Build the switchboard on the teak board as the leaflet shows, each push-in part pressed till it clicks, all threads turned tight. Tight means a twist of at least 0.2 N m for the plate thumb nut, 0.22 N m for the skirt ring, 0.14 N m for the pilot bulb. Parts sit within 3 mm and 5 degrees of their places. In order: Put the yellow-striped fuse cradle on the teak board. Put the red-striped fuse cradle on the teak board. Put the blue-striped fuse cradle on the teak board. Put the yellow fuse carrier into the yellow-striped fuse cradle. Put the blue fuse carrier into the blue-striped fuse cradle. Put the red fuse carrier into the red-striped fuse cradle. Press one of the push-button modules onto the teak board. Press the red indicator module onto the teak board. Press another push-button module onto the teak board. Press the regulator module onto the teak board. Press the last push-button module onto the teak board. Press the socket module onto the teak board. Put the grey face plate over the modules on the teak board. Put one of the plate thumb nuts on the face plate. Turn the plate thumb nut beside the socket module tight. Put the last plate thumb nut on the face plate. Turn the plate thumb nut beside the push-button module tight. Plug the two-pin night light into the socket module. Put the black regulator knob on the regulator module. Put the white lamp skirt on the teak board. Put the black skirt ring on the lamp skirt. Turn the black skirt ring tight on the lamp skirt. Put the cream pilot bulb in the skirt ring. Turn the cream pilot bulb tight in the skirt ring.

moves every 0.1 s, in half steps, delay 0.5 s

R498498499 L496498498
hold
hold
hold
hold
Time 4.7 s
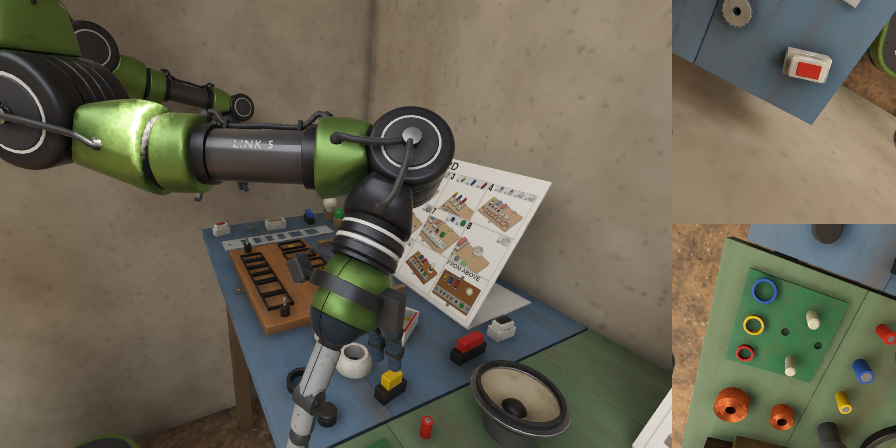C521 R507570314500600500562500578126t500425646i512574647m488574647e432506338 L421569489500600500438500422126t500575645i512426647m488426647e369484452

hold
hold
hold
R496498500
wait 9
R497496501t500501500i500499500m500499500 L497498501501500498500t500499500i500501500m500501500
R490492511499492497500t500509500i500491500m500491500 L497498501506498492500t500491500i500509500m500509500
R481486524500484496500t500512500i500488500m500488500 L496498500512496484500t500488500i500512500m500512500
R467484546500472496500t500511500i500489500m500489500 L493496497517496479500t500489500i500511500m500511500
R454482562499464497500t500510499i500490499m500490499 L491494496520496477500t500489500i500511500m500511500
R444482579500456500500t500511500i500489500m500489500 L493494497520496477500t500489500i500511500m500511500
R438482590499452502500t500511500i500489500m500489500 L495496497520494477500t500489500i500511500m500511500
R435486597501450503500t500512500i500488500m500488500 L495496497520494477500t500489500i500511500m500511500
R435486597501450503500t500511500i500489500m500489500 L495490496521494475500t500489500i500511500m500511500
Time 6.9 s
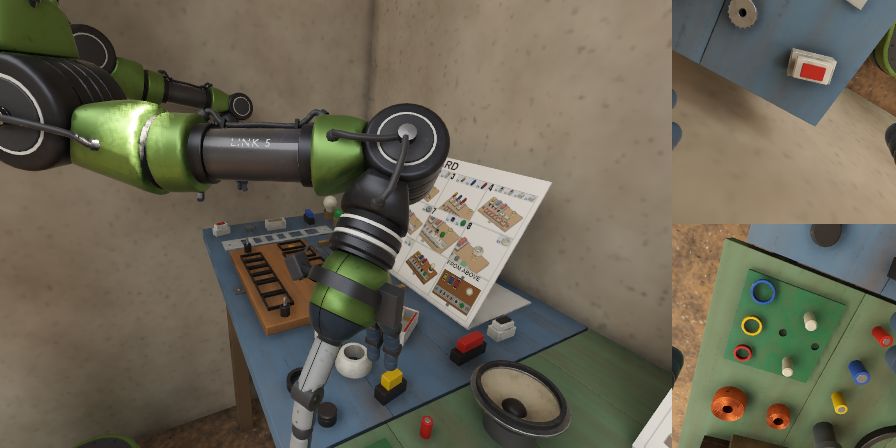C521 R507569315501600500560500580116t500433646i512566647m488566647e430507339 L422569489503600502439504421116t500568646i512434647m488434647e366487450

R435488597501450503500t500511500i500489500m500489500 L494464495523494471500t500489500i500511500m500511500
R434488595501448503500t500511500i500488500m500488500 L491434487525492468500t500489500i500511500m500511500
R435490593500448500500t500512500i500488500m500488500 L476424462520488468500t500489500i500512500m500512500
R435490593502448501500t500504500i500498500m500498500 L461432430513486469500i500507500m500507500
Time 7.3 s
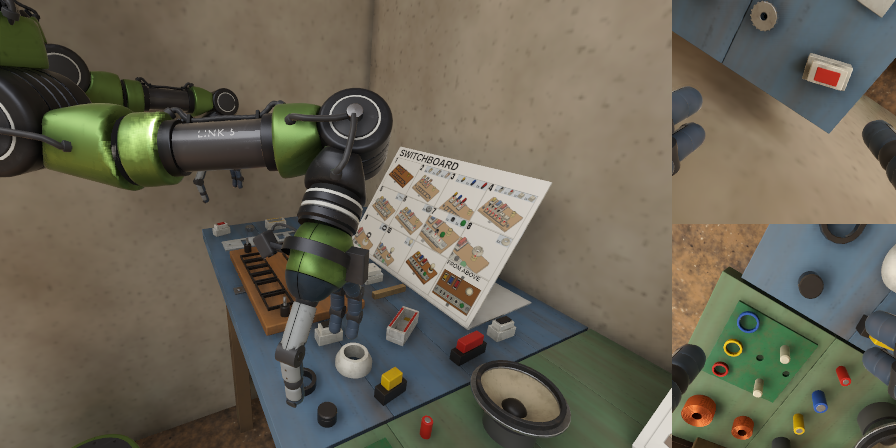C521 R499566327502600500541500591090t500446646i512553647m488553647e419509342 L421569489515598514442520421090t500554646i512447647m488447647e356496442

R435492593502448501500t500509498i500493499m500493499 L445454402502480474500t500492498i500507499m500507499
R435492593502450501500t500504500i500496500m500496500 L436474389490476480500t500497500i500503500m500503500
R437494594502450501500t500508498i500493499m500493499 L433488387482470482500t500493499i500506499m500506499
R439498593502450501500t500518495i500485497m500485497 L431494395477464482500t500483496i500513497m500513497
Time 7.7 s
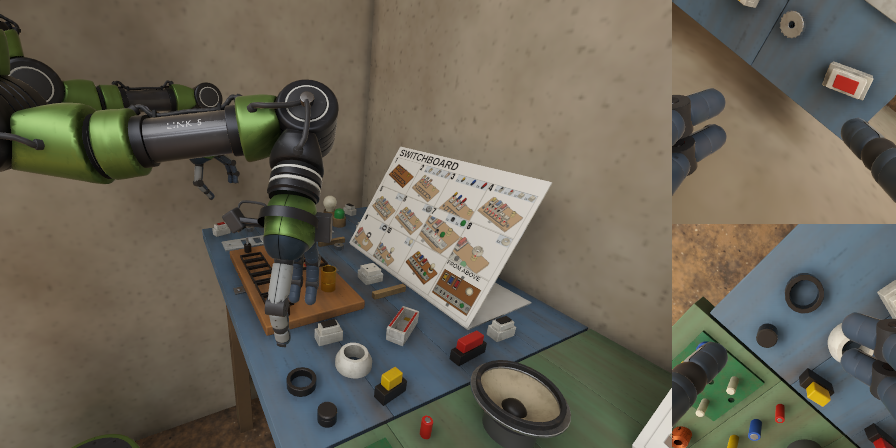C521 R489564343500600499514501599063t500459646i512540647m488540647e406510342 L421564489529592526449538423064t500541646i512460647m488460647e346503434

R442504587502452501500t500504499i500496499m500496499 L433496409476460486500t500496499i500504499m500504499
R448508579502456501500t500495502i500502501m500502501 L436496422474460490500t500504501i500498501m500498501
R457516561502466501500 L438496434471460495500
R470520543502476501500t500494502 L439498443470460499500
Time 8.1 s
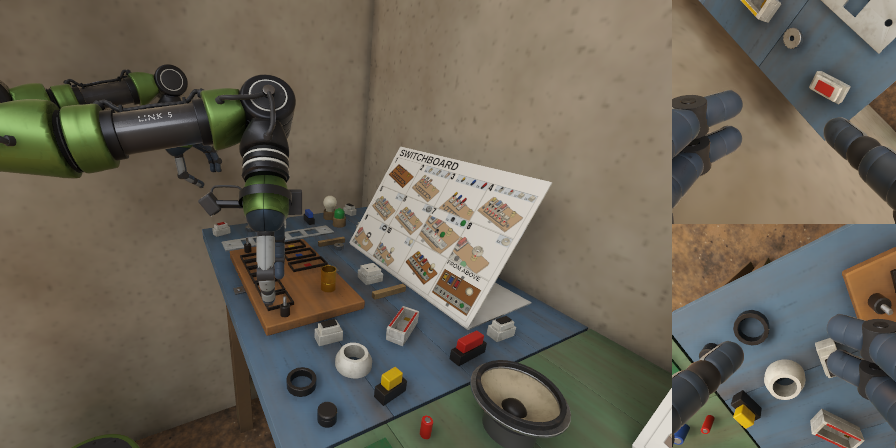C521 R479563358500600499485501599046t500469645i512532646m488532646e398510339 L414555476540586533464548420046t500532645i512468646m488468646e330509420

R481518524502486501500 L439498452468460502500
L441496458469460505500
L441496465471460508500
L442496469472460511500
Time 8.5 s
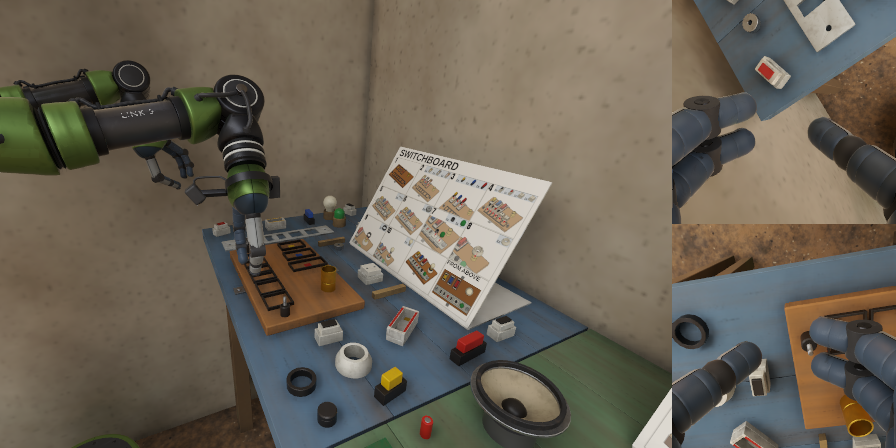C521 R470563373500600499459501591032t500476644i512525645m488525645e395510335 L404554461540586531485539409033t500525644i512475645m488475645e315510409

L439496475473460514500
L438496477474460516500
L437496478476460517500
L437498478475462519500
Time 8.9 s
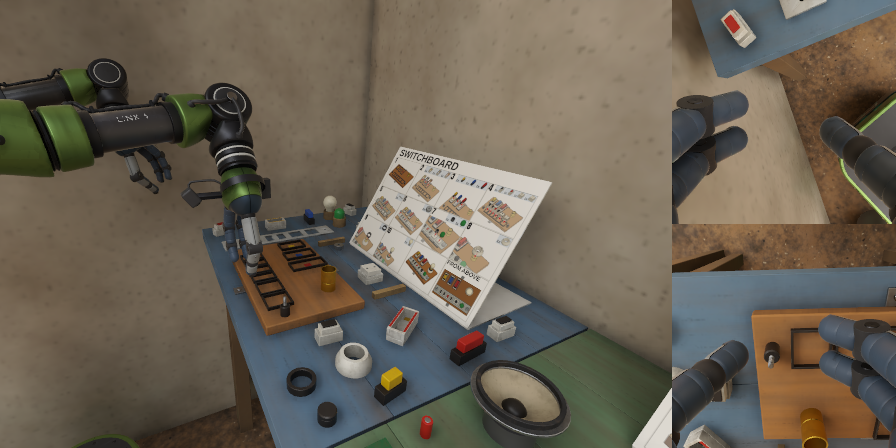C521 R466566378500600499449500586041t500470646i512528647m488528647e395509333 L394554453534591524507523403042t500530645i512471647m488471647e308509402

L434504479476464522500
L436514480477466524500
L446538483481472524500
L460560487486480520500
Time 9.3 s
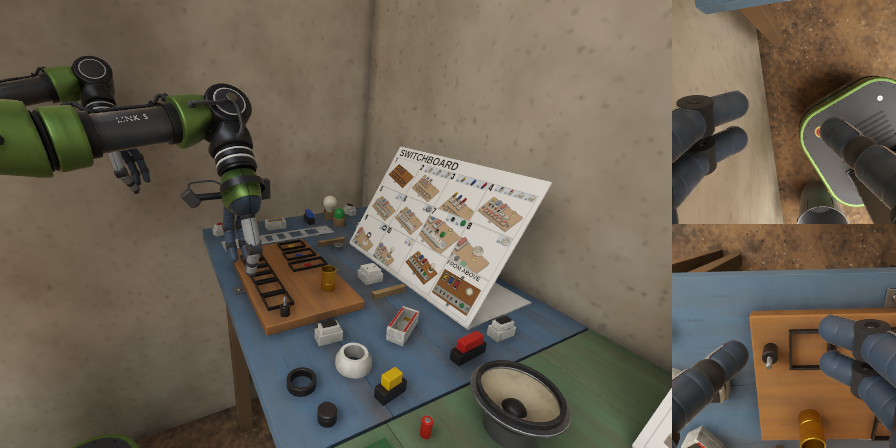C521 R466566378500600500449500586041t500470646i512528647m488528647e395509333 L384554448523596516527510404042t500530645i512471647m488471647e304508398

L476568490
L487560494
L495538497
hold
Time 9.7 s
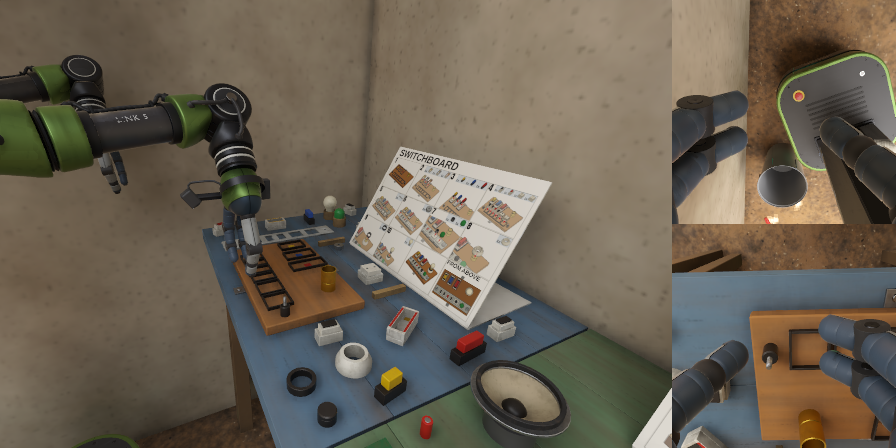C521 R466566378500600500449500586041t500470646i512528647m488528647e395509333 L374554445509599506546501411042t500530645i512471647m488471647e303508394

hold
hold
hold
hold
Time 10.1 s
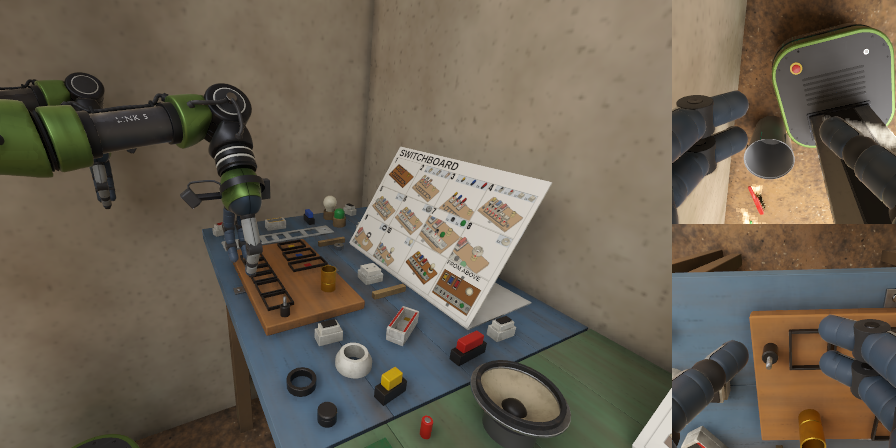C521 R466566378500600500449500586041t500470646i512528647m488528647e395509333 L368564443500600500554500416042t500530645i512471647m488471647e302507393

hold
R498498499
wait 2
B503498497
B510493490
B521485479
R506502501500500500500 B531477468
B540469458
B547464451
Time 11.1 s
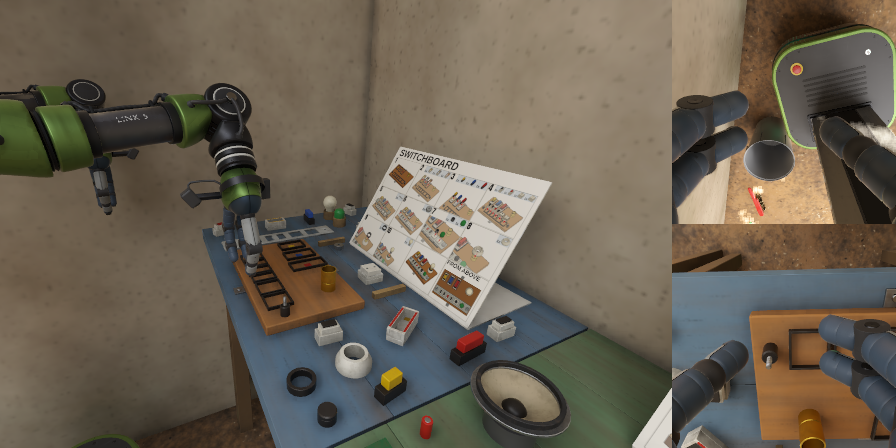C521 R466566378500600500449500586041t500470646i512528647m488528647e395509333 L368566443500600500554500416042t500530645i512471647m488471647e302507393

L507500499 B552460446
B552459445
B550460446
B547464450
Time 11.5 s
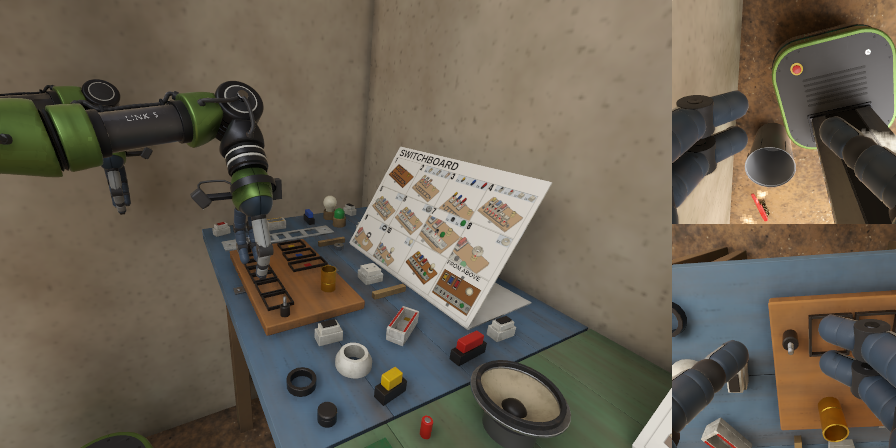C521 R473565374501600500453500589041t500470646i512528647m488528647e403509333 L380566444501600501549500413042t500530645i512471647m488471647e313507397

B541469456
B533475465
B523483476
B512492488
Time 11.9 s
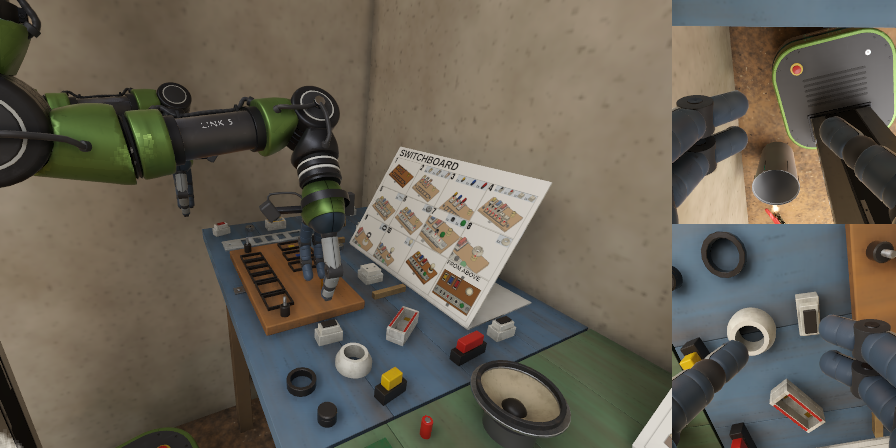C521 R501566362500600500467500594041t500470646i512528647m488528647e423509331 L419566444500600500536500407042t500530645i512471647m488471647e344507408

hold
hold
hold
hold
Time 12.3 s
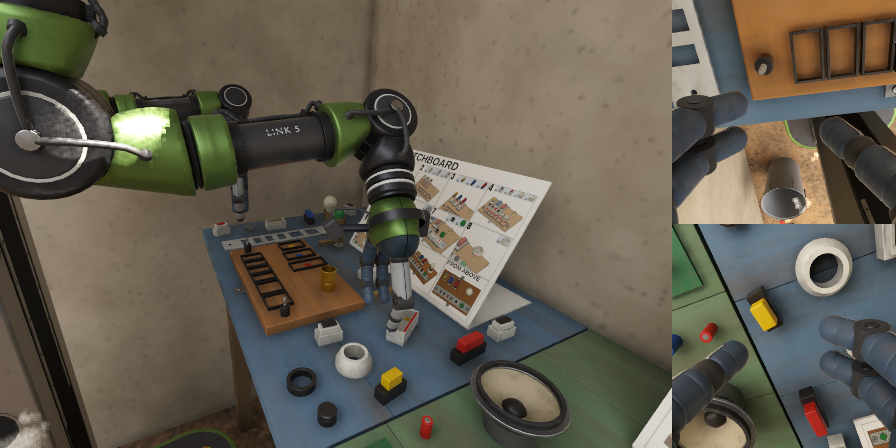C521 R522566346500600500479500598041t500470646i512528647m488528647e439509326 L450566439500600500523500403042t500530645i512471647m488471647e371507413

hold
hold
hold
hold
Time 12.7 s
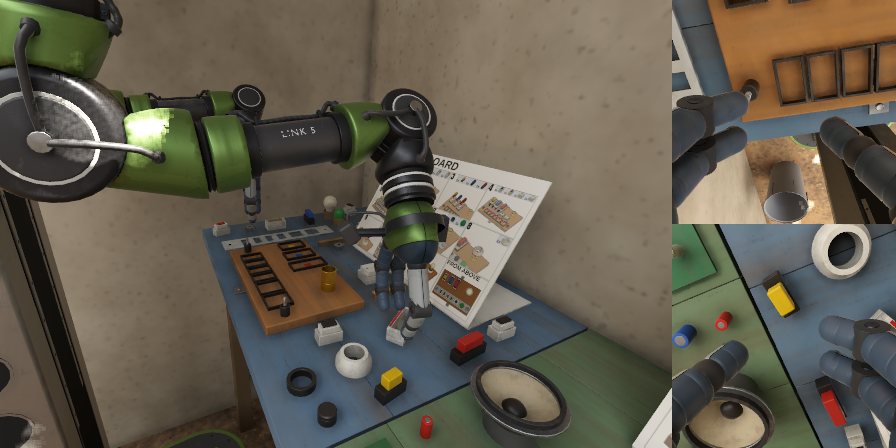C521 R524566344500600500481500598041t500470646i512528647m488528647e442509325 L455566438500600500521500402042t500530645i512471647m488471647e375507413

hold
L495492515500498500500t500502500i500498500m500498500
L499486533500496500500
L503490562500492500500
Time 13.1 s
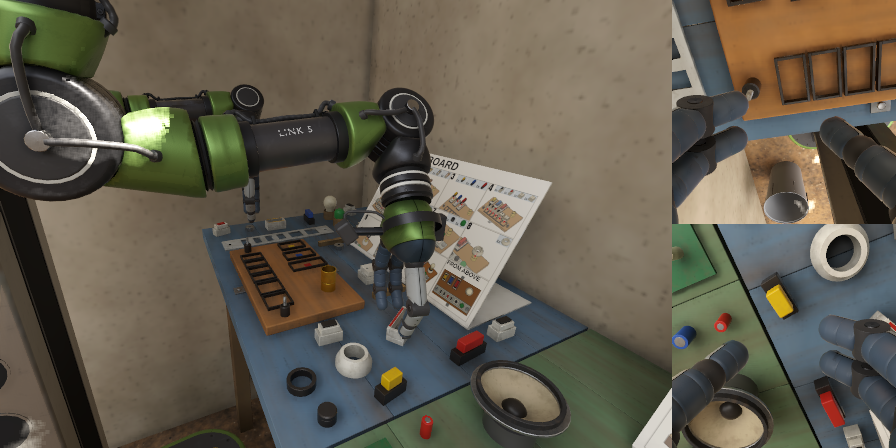C521 R524566344500600500481500598041t500470646i512528647m488528647e442509326 L455566438500600500521500402042t500530645i512471647m488471647e375507413

L504502584500490500500
L502516606501486498500
L503526617504484497500
L502532623504484497500
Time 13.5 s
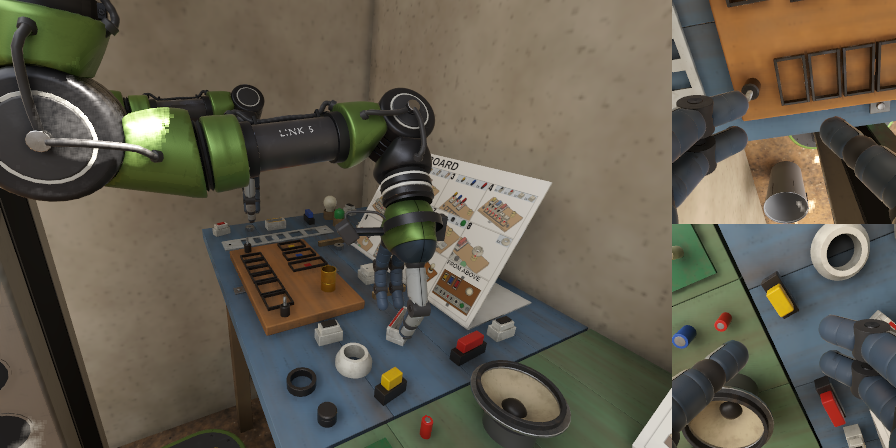C521 R524566344500600500481500598041t500470646i512528647m488528647e442509326 L454566438500600500521500402042t500530645i512471647m488471647e376507413

L501536625503484499500
L501540625502486501500
L502542623501488503500
L503546622501488503500
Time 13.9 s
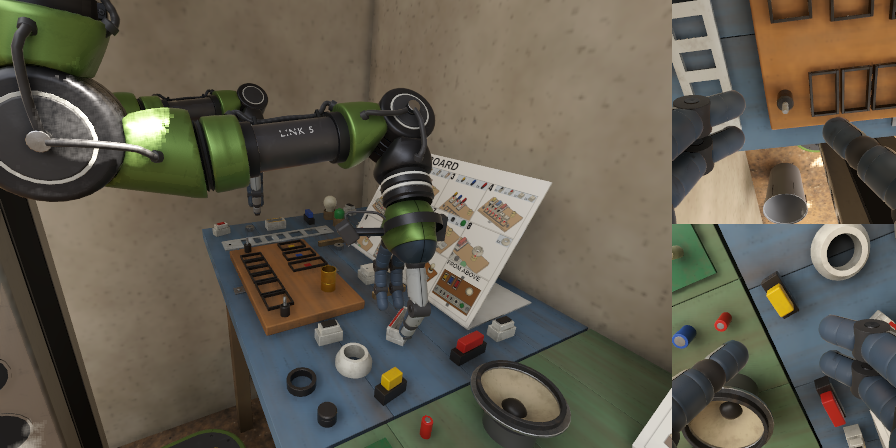C521 R524566344500600500481500598041t500470646i512528647m488528647e442509326 L455566450501600500526500404045t500532645i512469647m488469647e382509414

L503548617499490502500
L502550606499490502500
L499550589500492500500
L501546563502492501500
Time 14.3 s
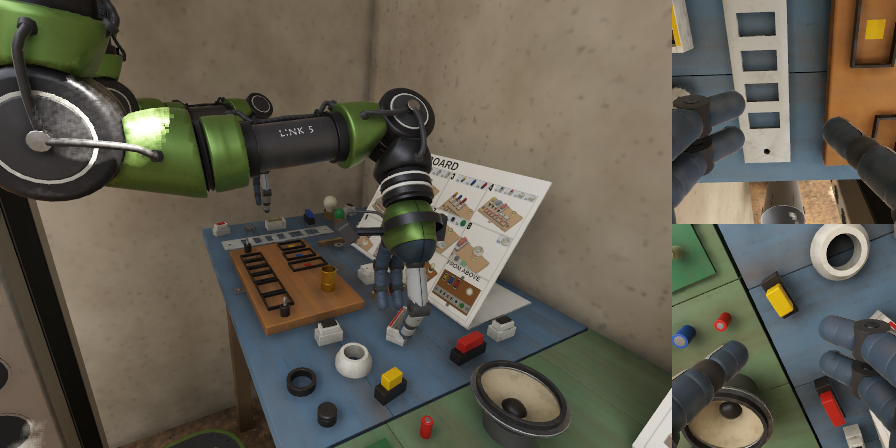C521 R524566344500600500481500598041t500470646i512528647m488528647e442509326 L456571470502600501535500406045t500532645i512469647m488469647e393510421

L500540538
L500526518
hold
hold
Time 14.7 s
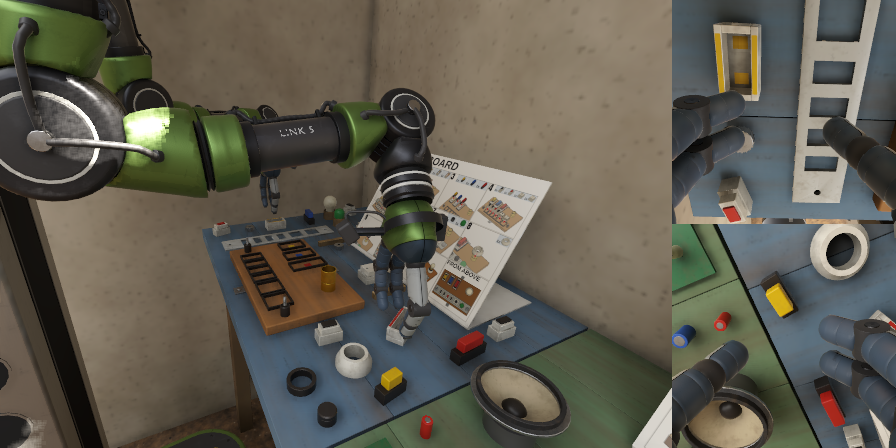C521 R524566344500600500481500598041t500470646i512528647m488528647e442509325 L457579489500600500540499409045t500532645i512469647m488469647e403510435

hold
hold
L498514499
L498530499
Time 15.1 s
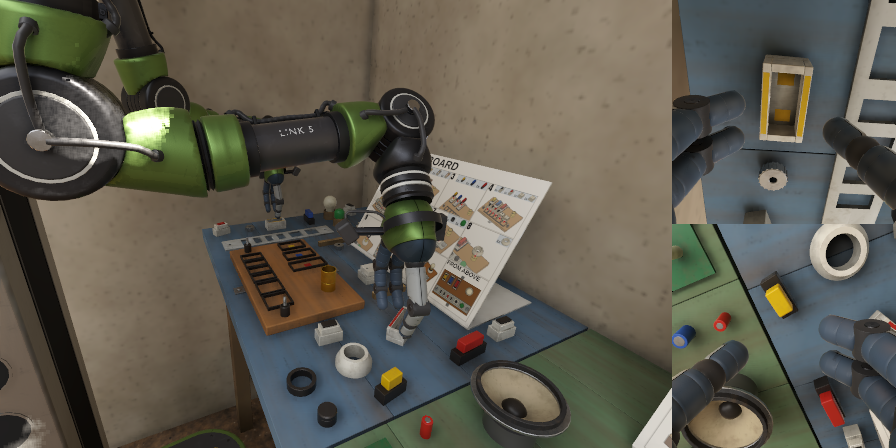C521 R524566344500600500481500598041t500470646i512528647m488528647e442509325 L457586498500600500544500410045t500532645i512469647m488469647e407508442

L498538499
L499536497
L499524497
L499514497
hold
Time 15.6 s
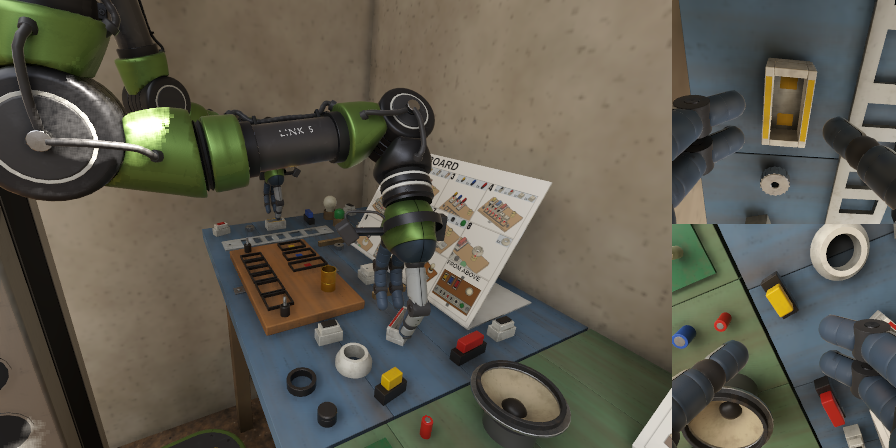C521 R524566344500600500481500598041t500470646i512528647m488528647e442509325 L457587498500600500544500410045t500532645i512469647m488469647e407508443

Lt500496500i500504500m500504500
Lt500488500i500512500m500512500
Li500512500m500512500
Lt500497499i500503499m500503499
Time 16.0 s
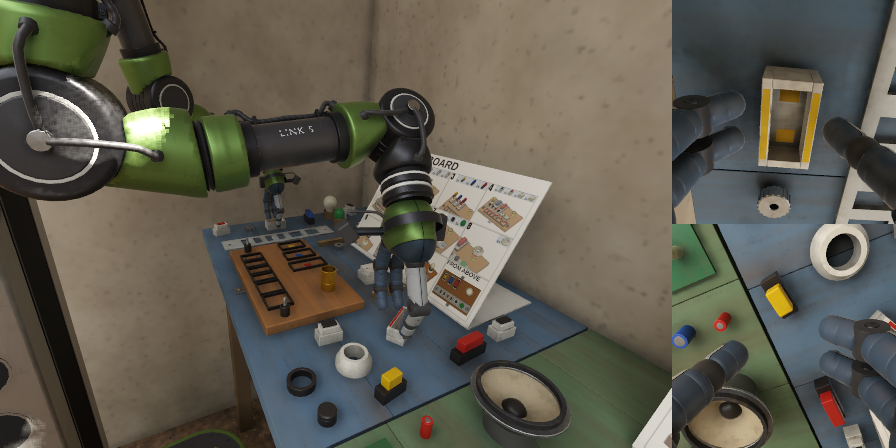C521 R524566344500600500481500598041t500470646i512528647m488528647e442509325 L457593498500600500544500410045t500532645i512469647m488469647e408508444

Lt500488496i500510497m500510497
Lt500477490i500518493m500518493
Lt500471486i500523491m500523491
hold
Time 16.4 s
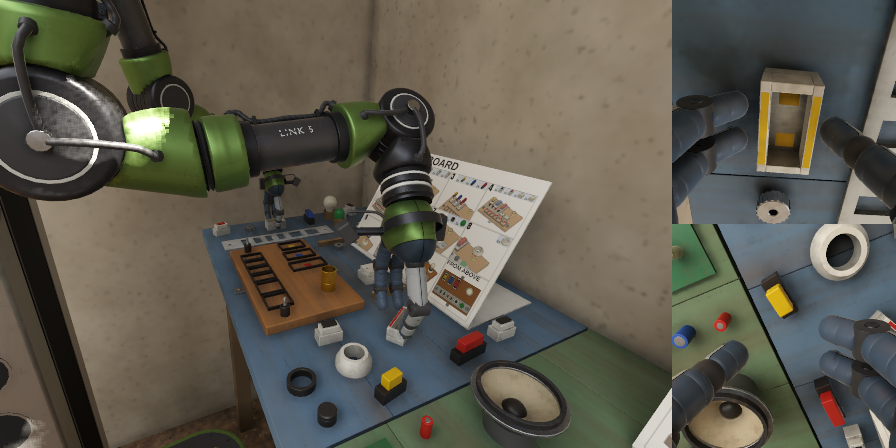C521 R524566344500600500481500598041t500470646i512528647m488528647e442509325 L457594498500600500544500410038t500528645i512473647m488473647e408507445

Li500524491m500524491
Lt500474488
hold
hold
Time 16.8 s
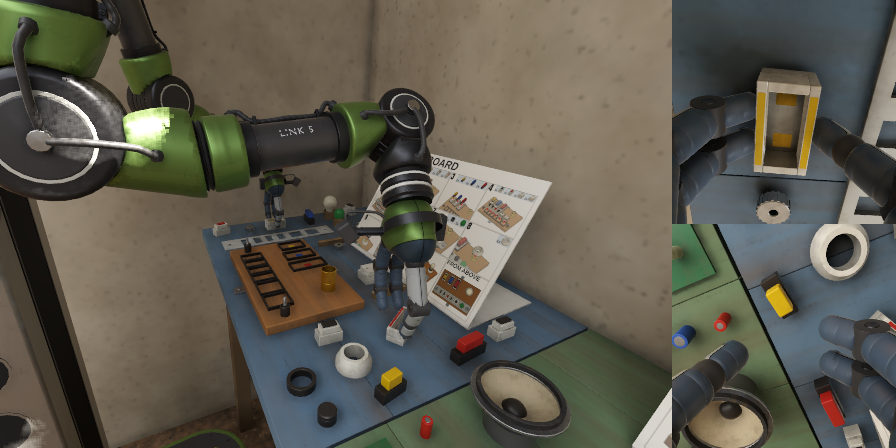C521 R524566344500600500481500598041t500470646i512528647m488528647e442509325 L457594498500600500544500410027t500522645i512478646m488478646e408507445

L500484496
L503470490
L510460469
L520458445
L532460416500498500500
L539462397502498501500
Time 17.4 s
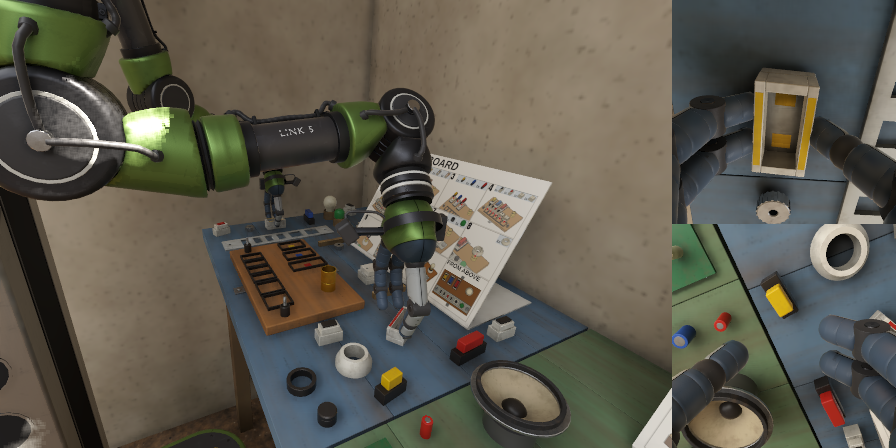C521 R524566344500600500481500598041t500470646i512528647m488528647e442509325 L457594498500600500544500410025t500521644i512478646m488478646e408507445

L546464382
L546468378502498501500
L548472374
L547480376
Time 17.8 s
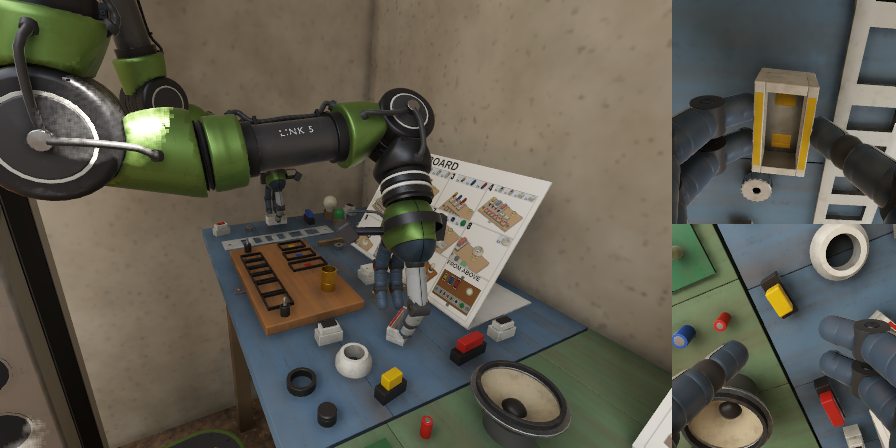C521 R524566344500600500481500598041t500470646i512528647m488528647e442509325 L459588493500600500544500410025t500521644i512478646m488478646e406508441

L543492388501498498500
L536506404
L523520434
L514528462500500500500
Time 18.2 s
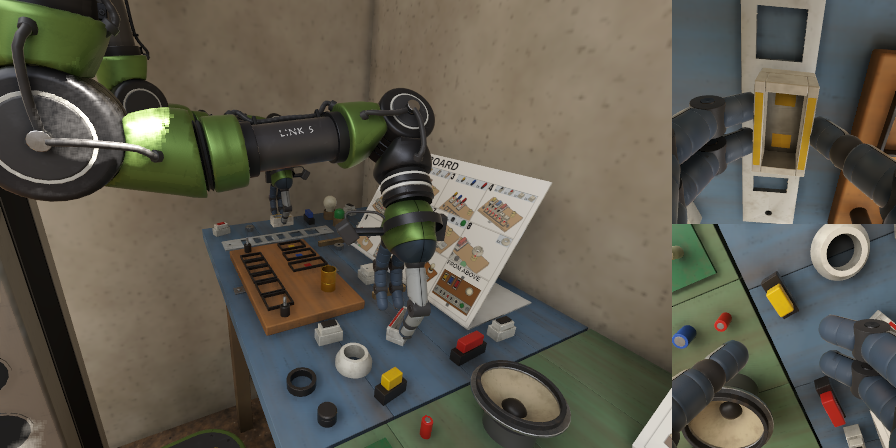C521 R524566344500600500481500598041t500470646i512528647m488528647e442509325 L467583475499600502545502411025t500521644i512478646m488478646e401510430

L505524485
hold
L498504499
hold
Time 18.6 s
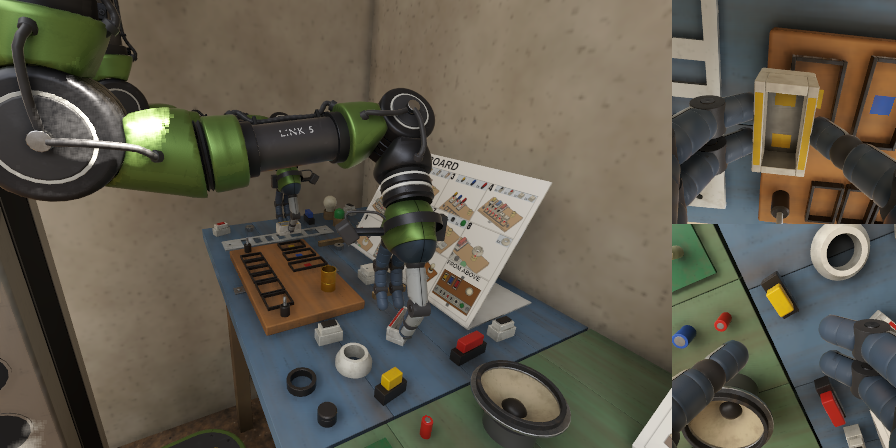C521 R524566344500600500481500598041t500470646i512528647m488528647e442509326 L473582457499600503545503411025t500521644i512478646m488478646e396510425

hold
hold
hold
L501500498503500499500
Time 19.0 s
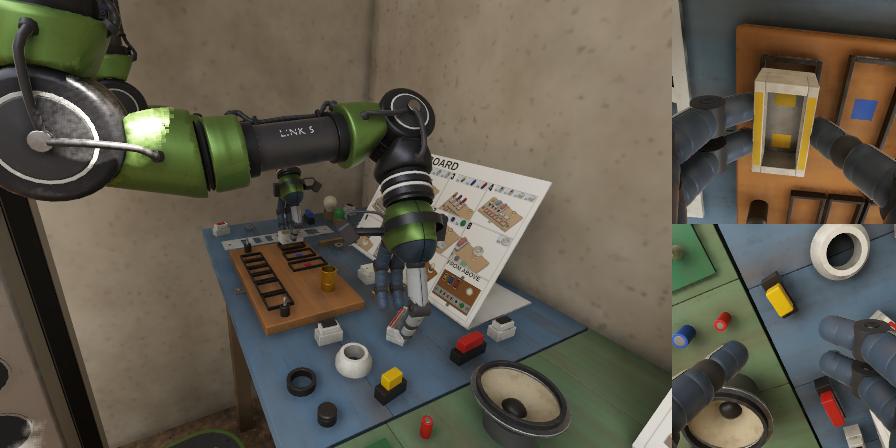C521 R524566344500600500481500598041t500470646i512528647m488528647e442509326 L475586454498600503545503411025t500521644i512478646m488478646e396510425

L503502499
L501506498
L501508498
L498510499
L498510499
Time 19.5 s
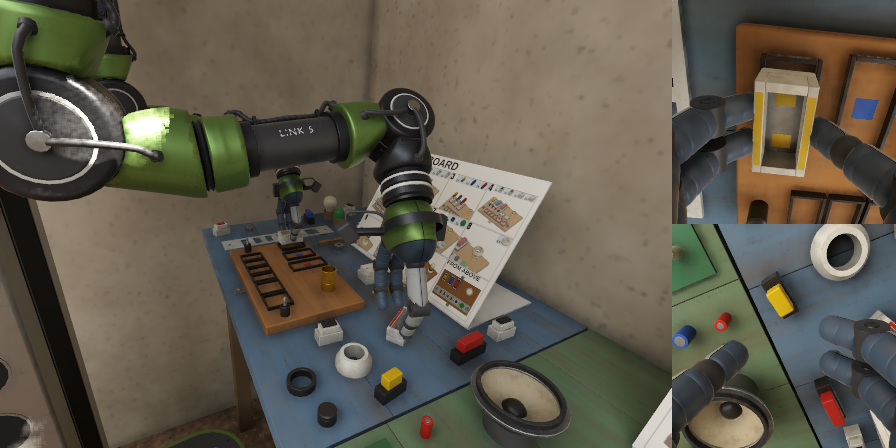C521 R524566344500600500481500598041t500470646i512528647m488528647e442509325 L475586454499600503545503411025t500521644i512478646m488478646e395510425

L498512499
L500512500
L500512500t500475489i500525490m500525490
L498510499
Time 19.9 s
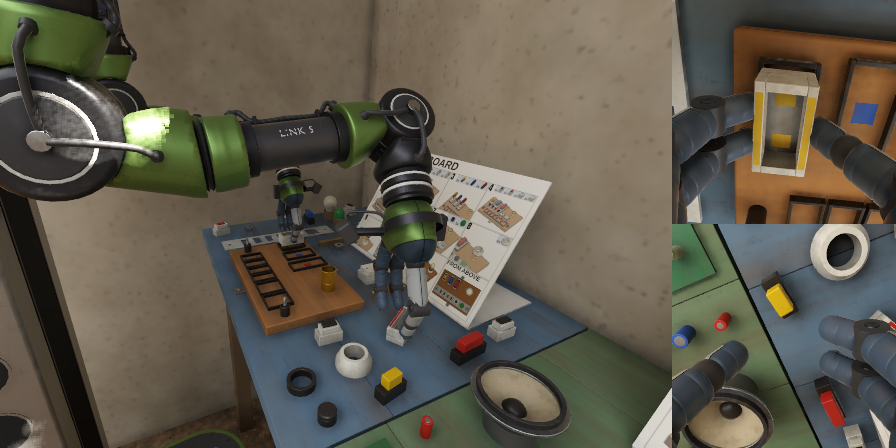C521 R524566344500600500481500598041t500470646i512528647m488528647e442509325 L475587454499600504545504411025t500521644i512478646m488478646e396510425

hold
hold
hold
L498498499
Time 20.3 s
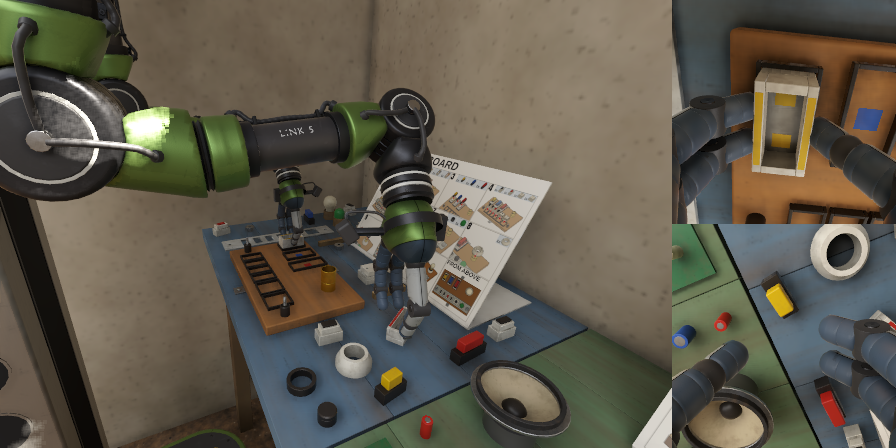C521 R524566344500600500481500598041t500470646i512528647m488528647e442509325 L475589454499600504545504411025t500521644i512478646m488478646e396510425

hold
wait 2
L498500499t500484495i500515495m500515495
Lt500497499i500503499m500503499
Lt500501500i500499500m500499500
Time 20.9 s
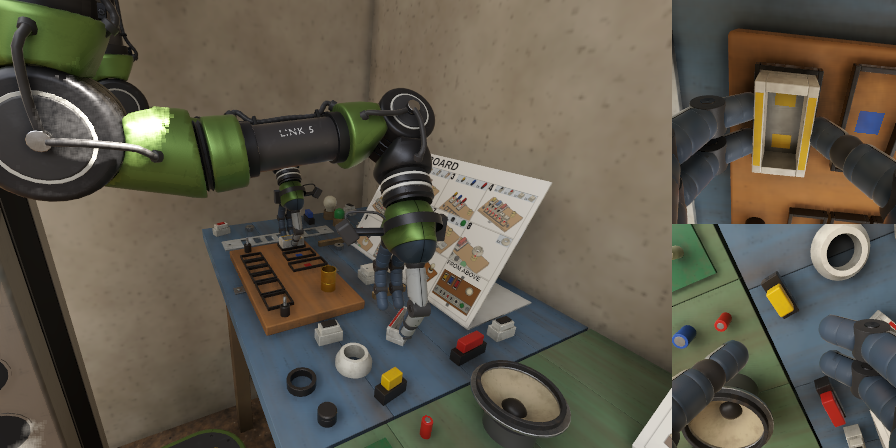C521 R524566344500600500481500598041t500470646i512528647m488528647e442509326 L475589454499600504545504411025t500521644i512478646m488478646e396510425

L498502499t500502500i500498500m500498500
Lt500503500i500497500m500497500
Lt500503500i500497500m500497500
hold
Lt500502500i500497500m500497500
Lt500502501
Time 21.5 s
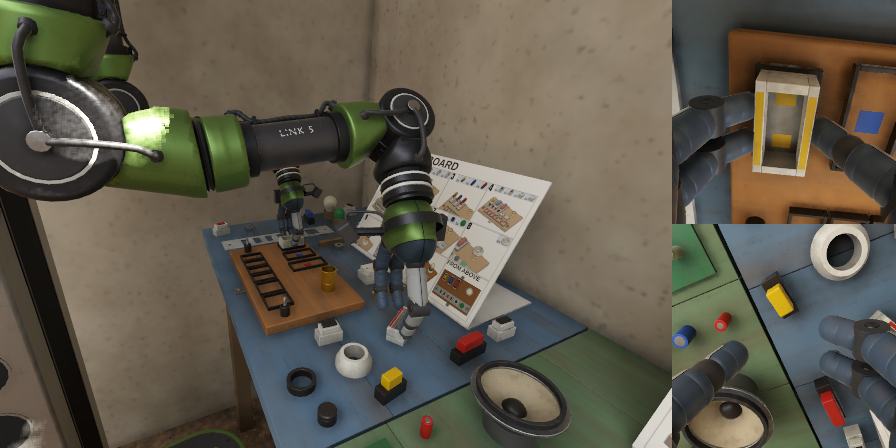C521 R524566344500600500481500598041t500470646i512528647m488528647e442509325 L475589454499600504545504411028t500522644i512477646m488477646e396510425

Lt500503501
R499496502500498500500t500498500i500502500m500502500 L498494499
R502490510501492498500 L498482499
R507486523501484498500 L500468500
R510494538502474496500 L500456504500498500500
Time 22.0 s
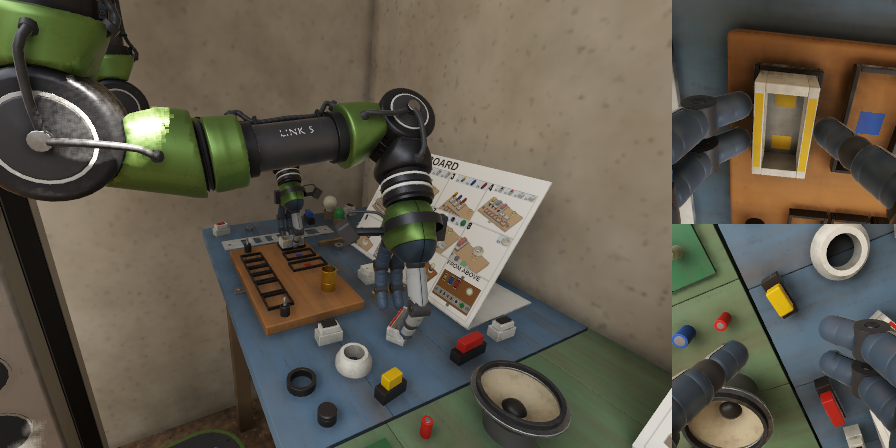C521 R524566344500600500481500598041t500470646i512528647m488528647e442509326 L475590454499600504545504411037t500527644i512472646m488472646e396510425

R516504550503464495500 L504448515498494499500t500507500i500493500m500493500
R518518560503458495500 L514446540496486498500t500516500i500485500m500485500
R518526564503454493500 L522454564496478498500t500519500i500481500m500481500
R519532567503452493500 L529474578495474497500
R519536567503452493500 L524498574496474498500t500508500
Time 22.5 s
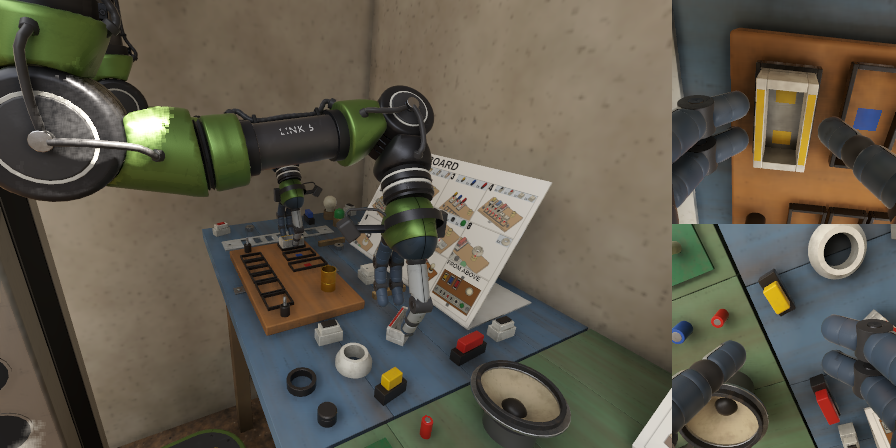C521 R525565345500600500478500598044t500469646i512530647m488530647e442509325 L475588454499600504545504411040t500529645i512472646m488472646e396510425

R520538568505452494500 L518516553496482498500t500503500
R519540567505452494500 L507524530
R519544565507452495500 L501520512500496500500
R519548562507454495500
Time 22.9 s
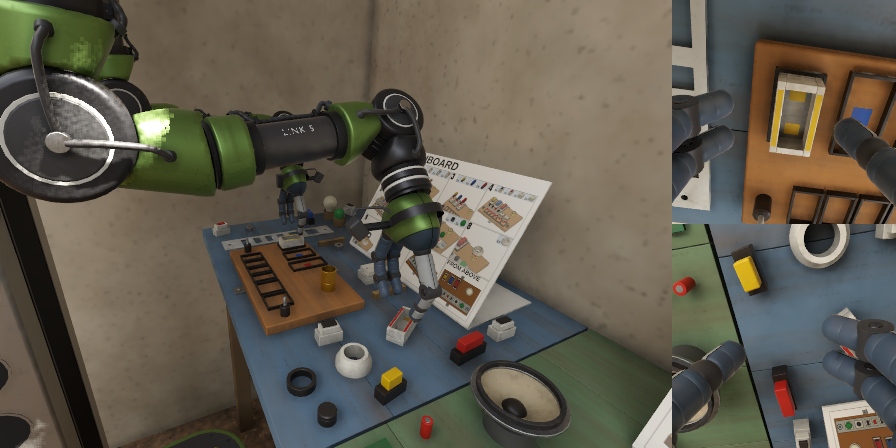C521 R528567354503600501458500591045t500468646i512530647m488530647e445510325 L477580459500600502551502414065t500542646i512460647m488460647e397510426

R519552558507456495500 L498502499
R516552550506464496500
R511550537504472497500
R507542523504484497500
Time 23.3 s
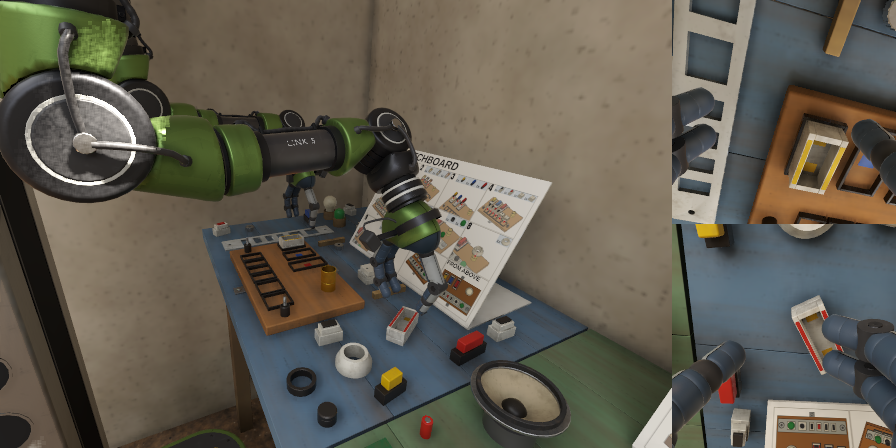C521 R531573366505600504435500576045t500468646i512530647m488530647e447510326 L481581469500600500560500420080t500549645i512452647m488452646e403510430

R501526512
R498512504503496499500
hold
hold
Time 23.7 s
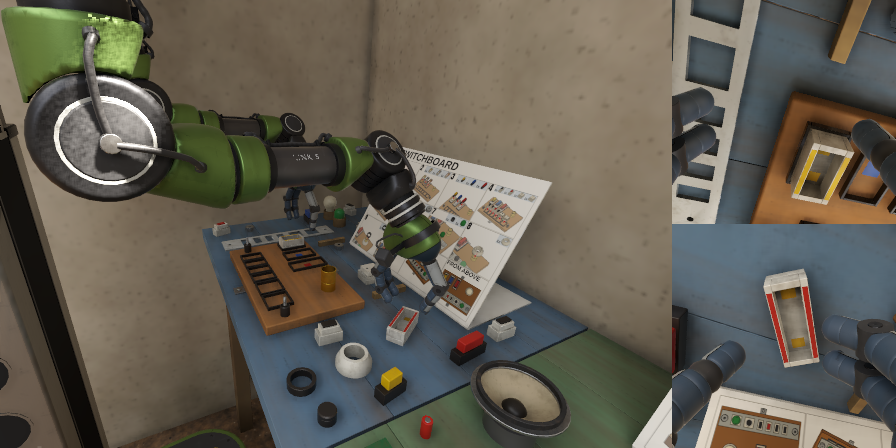C521 R535581375506599509419500558045t500468646i512530647m488530647e450510328 L481582469500600500561500421080t500549645i512452647m488452646e404510431

hold
R496514498
R493528497
R493538497500498500500
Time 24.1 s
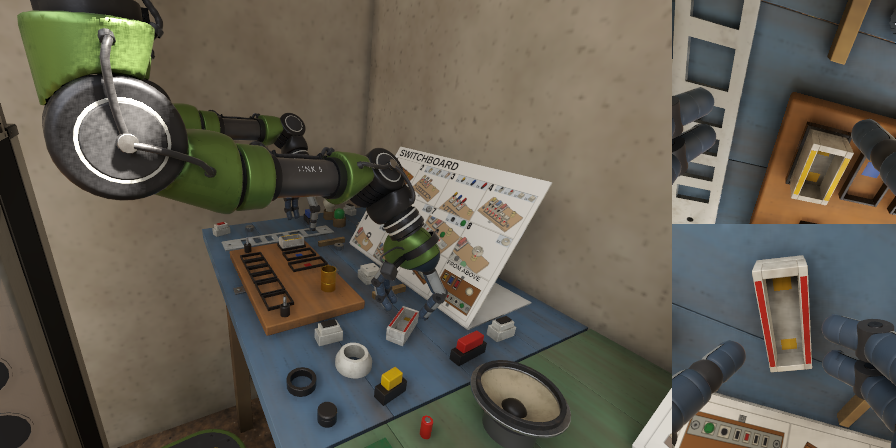C521 R535587379506599510415500552045t500468646i512530647m488530647e452510329 L481582469500600500561500421080t500549645i512452647m488452646e403510431

R495538497
R496526498
hold
hold
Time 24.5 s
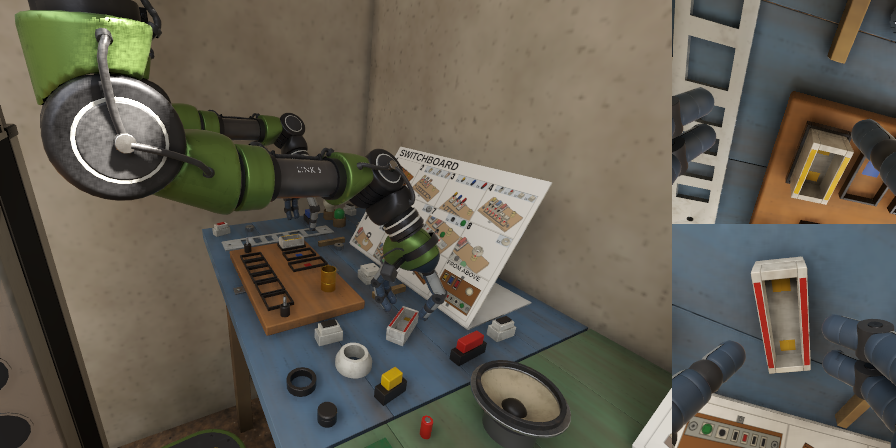C521 R535587378506599511414500552045t500468646i512530647m488530647e452510329 L481582469500600500561500421080t500549645i512452647m488452646e403510431

Rt500504500i500496500m500496500
Rt500512500i500488500m500488500
Rt500512500i500488500m500488500
Rt500508498i500494499m500494499
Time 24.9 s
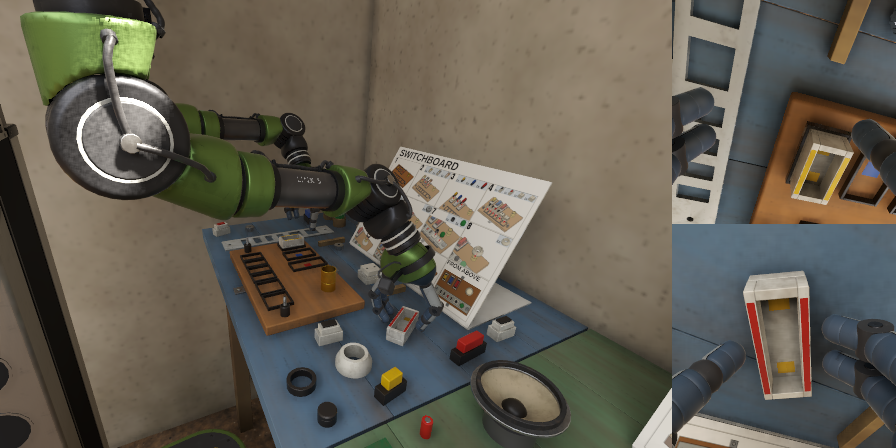C521 R535593378506599511414500551045t500468646i512530647m488530647e452510330 L481582469500600500561500421080t500549645i512452647m488452646e403510431

Rt500516493i500488495m500488495
Rt500526488i500480492m500480492
Rt500526488i500479492m500479492
Rt500525488i500478491m500478491
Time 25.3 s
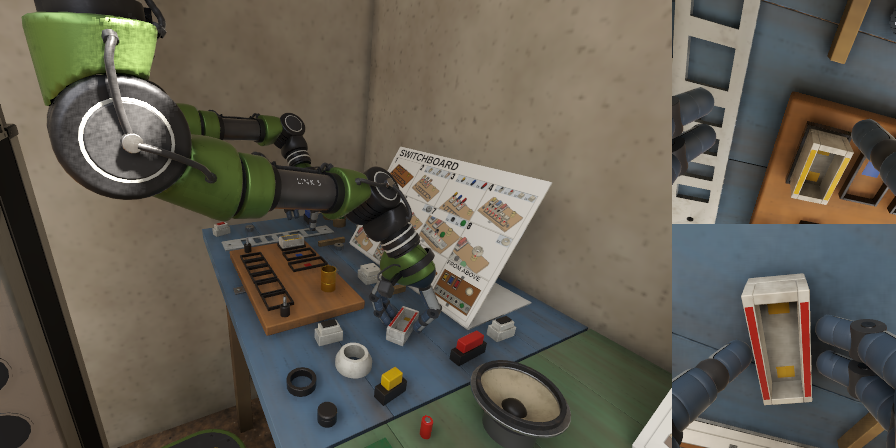C521 R535594378506599511414500551032t500475646i512524647m488524647e452510330 L481582469500600500561500421080t500549645i512452647m488452646e403510431

Rt500527488i500476491m500476491
hold
hold
R498484499
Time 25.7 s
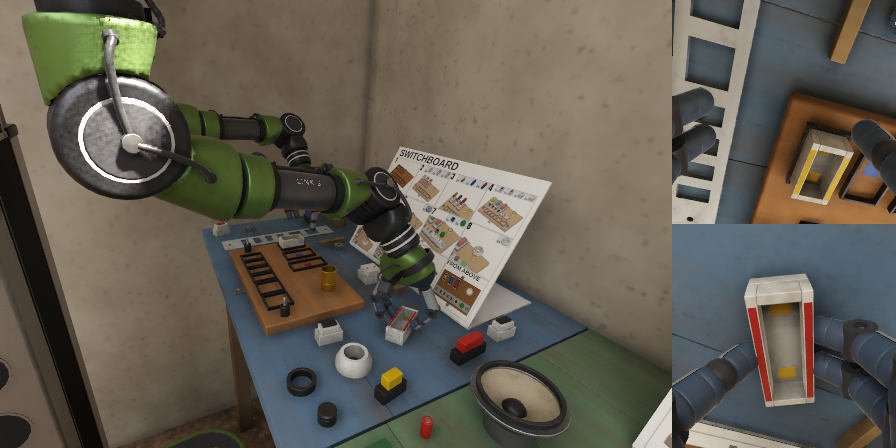C521 R534594378506599511414500551026t500479644i512522646m488522646e452510330 L481582469500600500561500421080t500549645i512452647m488452646e403510431

R498468499
R490444506500504500500
R481428515500506500500
R465418536500512500500
R448418557500518500500
R429430577500524500500
